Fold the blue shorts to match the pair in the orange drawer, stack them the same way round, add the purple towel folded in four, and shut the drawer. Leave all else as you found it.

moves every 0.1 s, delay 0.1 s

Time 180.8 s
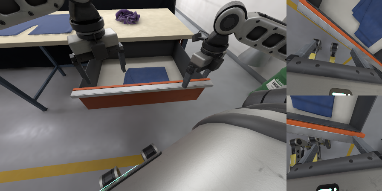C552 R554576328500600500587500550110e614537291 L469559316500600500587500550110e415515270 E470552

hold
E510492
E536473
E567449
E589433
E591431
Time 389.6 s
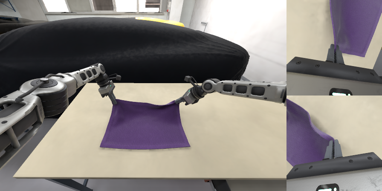C540 R551609363455581538565500576004e609536285 L457611362531594484499483401003e436545301 E497540

hold
hold
hold
hold
hold
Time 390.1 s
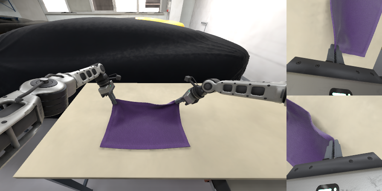C540 R551609363455581538565500576004e609536285 L457611362531594484500483401003e435545301 E497540

hold
hold
hold
R501496497 L499497498502500500500
R501492494 L498493494505500500500
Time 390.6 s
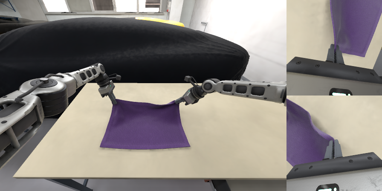C540 R551609363455581538565500576004e609536285 L457611362531594484500483401003e435545301 E497540

R500489490501501501500 L497491491506500500500
R500488486 L498490487508500500500
R501488483501501501500 L499489483510500500500
R501489478501502502500 L498489479512500500500
R501492474501502502500 L497492475514501499500e459481476
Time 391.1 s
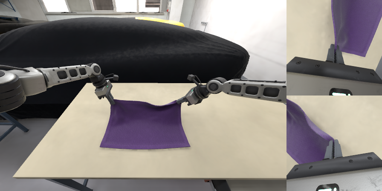C540 R551604357455580540566500575004e614533280 L455607357530595497500497400003e411535295 E497540

R501496472501501501500e513494479 L498496473514501499500
R500499471501501501500 L498500471512500500500
R500500470501501501500 L498501471511500500500
R500502470501501501500 L499502471511501500500
R500502471501502501500 L499503471511501500500
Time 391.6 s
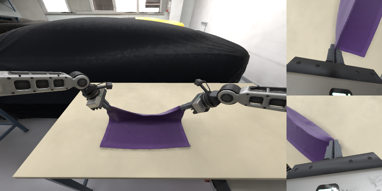C540 R552601342455578543568500573004e621531268 L454604343530593520500521402003e393527281 E497540

R500504471 L498504472511500500500
R500507472501501502500 L498506473511500500500
R501512474 L499510474510501500500
R501516476 L499515475509501500500
R500519477501501501500 L498517477509500500500
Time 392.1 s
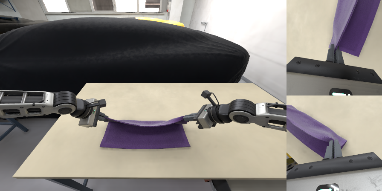C540 R552604327454576546570500571004e626535257 L453607328531587538500540408003e383528270 E497540

R500521478 L498518479509500500500
R500522480 L498519481510500500500
R500524482500500501500 L498520482510500500500
R500526483 L498520483509500500500
R501523487 L499517488507500500500
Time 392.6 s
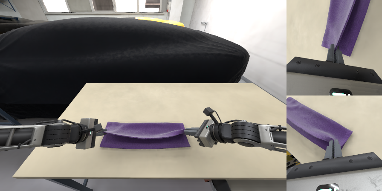C540 R552616315453574547571500570004e627538252 L452618316531580552500555416003e377540260 E497540

R501517493 L499514493505500500500
R501511497 L499509497504500500500
hold
hold
hold
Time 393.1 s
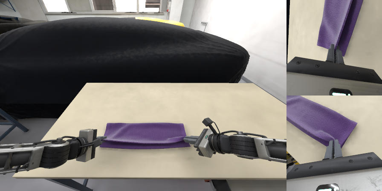C540 R552624311453574547571500570004e627540253 L452624312531575559500562421003e377547256 E497540

hold
R499501500
R499504500 L500503500
R500508499500500500516 L499505499500500500517
R501506499
R502502499500500500516 L497500498500500500506
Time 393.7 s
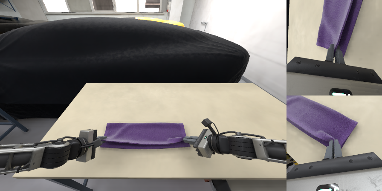C540 R552626311453574547571500570009e627541254 L451625312531575559500562421019e377547256 E497540

R507499495 L491499495
R512499490 L484499493
R518496488 L477498493497500500500e492485483
R522493489500501499510 L471496495494500501510
R521487495499503498500 L473489501491500501500
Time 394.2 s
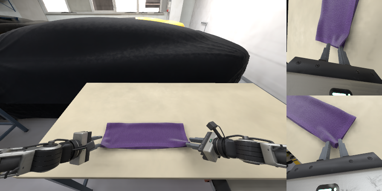C540 R557625308453574547571500570025e628539248 L445625309531576557500560420025e374544250 E497540

R519483501496504497500 L478483504489500500500
R517478506495505496515 L482477508489500500515
R513472510493507495500 L487472512488499502500e498486499
R510469513493510494500 L493468513486499503500e503492506
R506479510495508496500 L498478508490500502500
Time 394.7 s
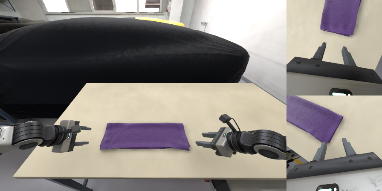C540 R567615309462580546577500564050e629535237 L433615313529586543500544410050e371534245 E497540

R503492504 L501491503496500500500
hold
hold
hold
B500500509
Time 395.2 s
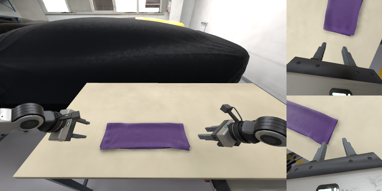C540 R569609311468584544581500558050e630535237 L433609315528590535500536407050e372532247 E497540

B500500525
R499500500 L499501499 B500500543
L498501499 B500500555
R499500500 B500500560
R499500500 B500500558
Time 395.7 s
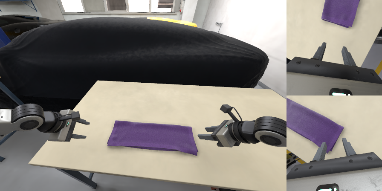C540 R569609311468584544581500558050e629535237 L432609314528590535500536407050e372532246 E497540

B500500548
B500500532
R501500500 B500500514
R502500500 L502499501
hold
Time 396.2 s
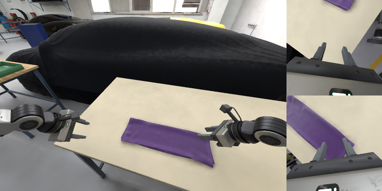C540 R568609311468584544581500558050e630535237 L432609314528590535500536407050e372532246 E497540

hold
hold
R491497502498503499500 L496496502499497499500
R482494505496507499500 L492492504498493499500
R472491508494512498500 L487489507496490499500
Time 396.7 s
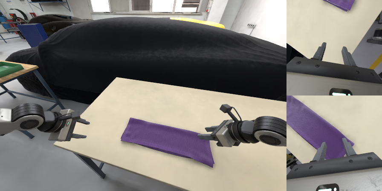C540 R567609312469584544582500557050e629535238 L432608315528590534502535407050e372532246 E497540

R466491509493515497497 L484488508495488498500
R462492510492515497500 L483487509495486498500
R461494510492515497500 L483487508495486498500
R461496509492516497500e469501564 L484487508495486498500
R460498509492516498500 L485488507495486498500
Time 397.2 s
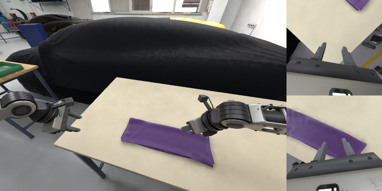C540 R549605316484591538594502534047e622538267 L424601319523592533524527407050e371531244 E497540

R459499509491516498500 L485489506496487498500
R459500509491515497500 L485489506496486498500
R457500509492513497500 L485490506496485497500
R456502509492512498500 L487491506496485496500
R455505509493510499500e448503529 L487492505497484496500
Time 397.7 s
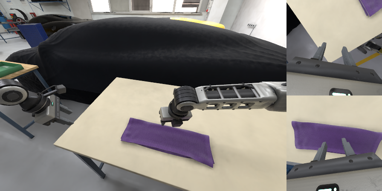C540 R527604321499597526600500506047e598539295 L416595322519593530549518415050e371530244 E497540

R454508509493509499500 L487492505497484496500
R454511509493509499500 L486491505497484496500
R454513509493508499500 L487492505497484496500
R455515509493508499500 L488493504498484496500
R456517509494508499500 L489494503498485497500
